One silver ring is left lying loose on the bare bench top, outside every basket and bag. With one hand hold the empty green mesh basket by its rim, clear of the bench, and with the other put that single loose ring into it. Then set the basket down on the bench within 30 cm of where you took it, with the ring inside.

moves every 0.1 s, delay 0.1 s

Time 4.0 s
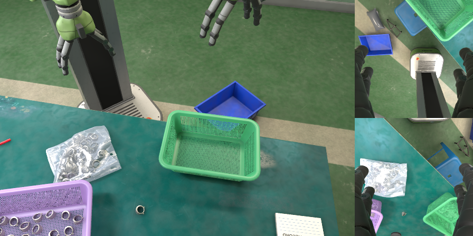C554 R432638407500600500583500556126t518426647i518574647m482574647r482426647e380603458 L533608402500600500417500444126t518574647i518426647m482426647r482574647e494569464

R499499501 L499499501
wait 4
R500500501
hold
hold
hold
R500500499 Lt500499500i500501500m500501500r500499500
R503500492499500499500t500506500i500494500m500494500r500506500 L500501500499498500500t500494500i500506500m500506500r500494500
R507501482498500498500t500512500i500489500m500489500r500511500 L500504499497495501500t500488500i500512500m500512500r500488500
R513503470496500498500t500511500i500489500m500489500r500511500 L501507498496492501500t500489500i500512500m500512500r500488500
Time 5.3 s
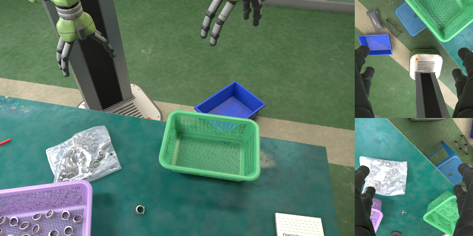C554 R434638403501600499583500556119t518433647i518567647m482567647r482433647e383604455 L533609401499600498419498441119t518567647i518433647m482433647r482567647e494570464

R517504460495500497500t500509499i500490499m500490499r500510499e521504477 L502509497495490501500t500491500i500511500m500511500r500489500
R519504454495501496500t500506500i500489500m500489500r500511500e521502474 L502511496494489502500t500494500i500511500m500511500r500489500e502510501
R520504453494501496500t500505500i500489500m500489500r500511500 L502512496493488502500t500495500i500511500m500511500r500489500
R520503452493500496500t500505500i500488500m500488500r500512500 L501511496492487502500t500495500i500511500m500511500r500489500
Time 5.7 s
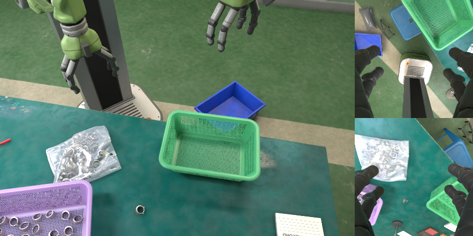C554 R442641384505600492583500555095t518443647i518554647m482554647r482446647e392606444 L535614399498599490430491429094t518557647i518447647m482447647r482553647e495577466

R520503453493500496500t500507500i500489498m500489498r500511498 L501511497493487503500t500493500i500511500m500511500r500489500
R520504452493501496500t500508500i500489493m500489493r500511493 L501511496493487503500t500492500i500511500m500511500r500489500
R520504452493501496500t500508500i500488487m500488487r500512487 L501512496493488503500t500491500i500512500m500512500r500488500
R520504452493500495500t500508498i500488486m500488486r500512486 L501512496493488504500t500491500i500512500m500512500r500488500
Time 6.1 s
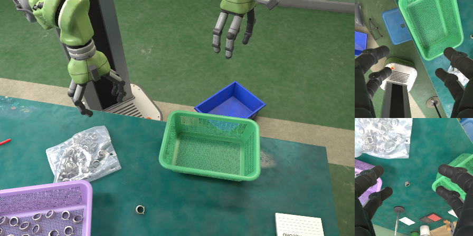C554 R451643363510598484584501555070t518452647i518538640m482538640r482462640e401608431 L535619397497598479445480419072t518548647i518460647m482460647r482540647e495586468

R520504453494500495500t500509494i500489491m500489491r500511491 L502512496493488505500t500491500i500512500m500512500r500488500
R520504453494501496500t500509491i500496496m500496496r500504496 L502511496493488505500t500492500i500510500m500510500r500490500
R520504452493501496500t500510488i500497499m500497499r500503499 L501512496494487505500t500489500i500506500m500506500r500494500
R520504453493500495500t500511489i500497499m500497499r500503499 L501512496494488505500t500488500i500504500m500504500r500496500
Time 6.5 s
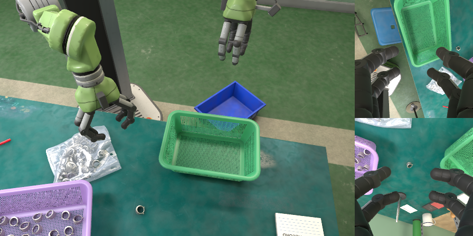C554 R460645341515596476584500554049t518464637i518529631m482529631r482471631e408606418 L536624394495595469463469412048t518537647i518472647m482472647r482528647e496594470

R520504453493500495500t500509493 L501511495493488505500t500499499i500503499m500503499r500497499
R519503454493500496500t500504501i500492497m500492497r500508497 L501510496494489505500t500493498i500513496m500513496r500487496
R518503458494500496500t500494504i500499500m500499500r500501500 L501510497495491505500t500497500i500501500m500501500r500499500
R514502468495501496500t500499499 L501507498496493504500t500494499i500505499m500505499r500495499
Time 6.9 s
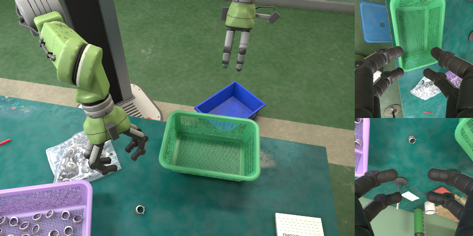C554 R469647321520593469584500554037t518470634i518524629m482524629r482476629e414599405 L537629391493591460480459411032t518528646i518480645m482480645r482520645e495600473

R509502478496501497500 L500504499497495503500t500489497i500511496m500511496r500489496
R504501490t500504497 L499501500498497501500t500499501i500495501m500495501r500505501
R500499498 Li500492502m500492502r500508502
Rt500503500 L499499502t500505502
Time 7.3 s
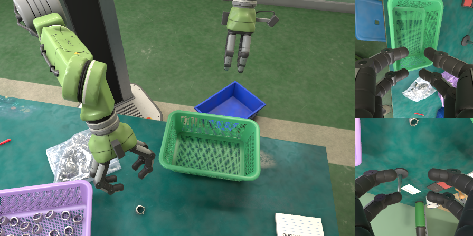C554 R472647315522592466584500554038t518472631i518526630m482526630r482474630e416596402 L537630391493590457486456411030t518524646i518478646m482478646r482522646e495601474

Rt500502500
hold
R500500501
hold
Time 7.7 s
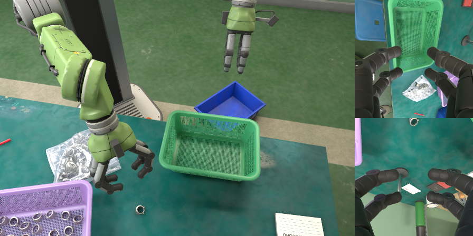C554 R472647315522591466584500554036t518474631i518526630m482526630r482474630e416596402 L538630391493590457486456411036t518526647i518474646m482474646r482526646e495601474

hold
L498499502
hold
L499499501
hold
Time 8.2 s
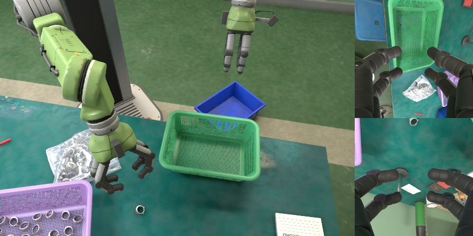C554 R472647315522591466584500554036t518474631i518526630m482526630r482474630e416596402 L537630391493590457486456411036t518526647i518474646m482474646r482526646e495602474

R499500501 L499501501
R499505501e501497498 L499505501e503510497
R499511501e501509499 L499511501e503517496
R499517501e501519499 L500517501e502519498
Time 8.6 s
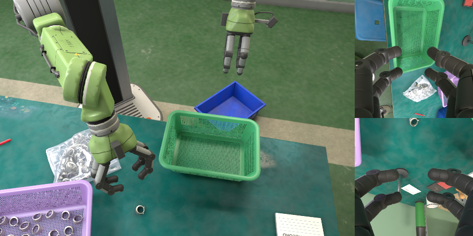C554 R472650315522591466584500554036t518474631i518526630m482526630r482474630e416597402 L537633391493590457486456411036t518526647i518474646m482474646r482526646e495606473

R500522501e501524498 L500523501e502523498
R500526501e501524499 L500526501e501526499
R499529501e501524499 L499529501e500526499
R499526501e500522499 L499527501e500524499
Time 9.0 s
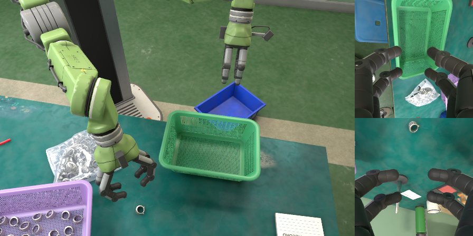C554 R472662315522591466584500554036t518474631i518526630m482526630r482474630e416609402 L537645391493590457486456411036t518526647i518474646m482474646r482526646e495616473

R499522501e501521499 L499522501e501522499
R499520502e501521499 L499519501e501521498
R499521502e501521499 L499521501e501521498
R499521501e501520499 L499521501e501521498
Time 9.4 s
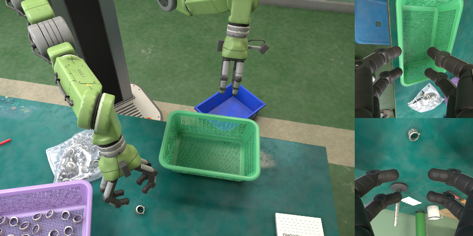C554 R472672315522591466584500554036t518474631i518526630m482526630r482474630e416619402 L537655391493590457486456411036t518526647i518474646m482474646r482526646e495626474

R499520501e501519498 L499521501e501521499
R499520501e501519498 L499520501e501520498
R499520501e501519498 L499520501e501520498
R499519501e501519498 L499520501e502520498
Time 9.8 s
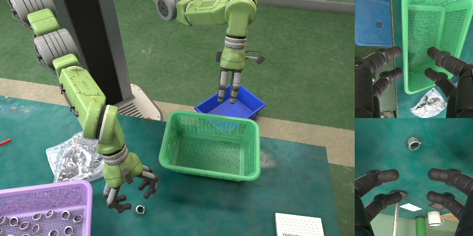C554 R472681315522591466584500554036t518474631i518526630m482526630r482474630e416628402 L537664391493590457486456411036t518526647i518474646m482474646r482526646e495636474

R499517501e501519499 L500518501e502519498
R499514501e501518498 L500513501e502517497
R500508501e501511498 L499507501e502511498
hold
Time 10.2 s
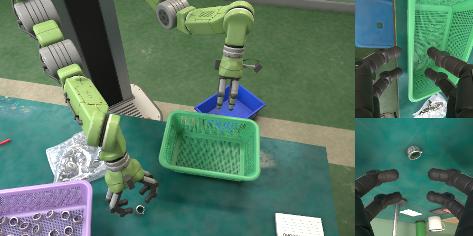C554 R472688315522591466584500554036t518474631i518526630m482526630r482474630e416635402 L537670391493590457486456411036t518526647i518474646m482474646r482526646e496643473

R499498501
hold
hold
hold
